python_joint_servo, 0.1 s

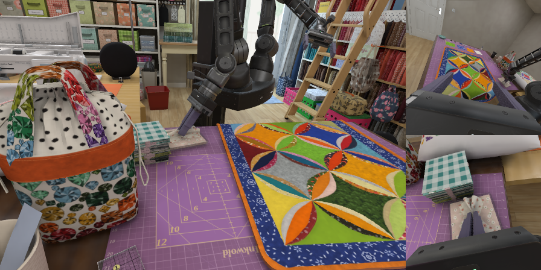R joints 36 -4 -29 145 84 -37 142, 88 -567 33, -30 -49 -82, -85 53 0, 5. L joints 0 -20 -9 145 58 58 73, 352 50 281, 28 -89 -36, -91 -36 21, 110. Torso joints 512. Camera 529 -1100 375, -49 74 -46, 82 57 5
right.servo_j([0.637, -0.064, -0.503, 2.526, 1.467, -0.643, 2.478])
right.gripper.move(0.005)
left.servo_j([0.003, -0.344, -0.153, 2.538, 1.006, 1.007, 1.277])
left.gripper.move(0.110)
torso.move(0.512)

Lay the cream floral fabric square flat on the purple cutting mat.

right.servo_j([0.636, -0.086, -0.502, 2.529, 1.494, -0.647, 2.441])
left.servo_j([0.004, -0.345, -0.152, 2.537, 1.006, 1.007, 1.279])
